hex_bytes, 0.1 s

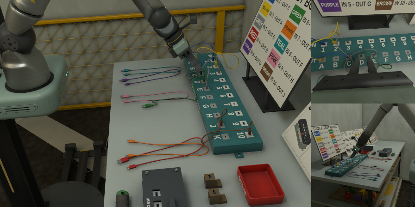R 119 553 1067, 58 82 -5, 5 -9 -99, 22. Camera 656, -3 55 83, 100 5 0

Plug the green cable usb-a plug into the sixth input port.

81F8217B37BB7897E7CCC
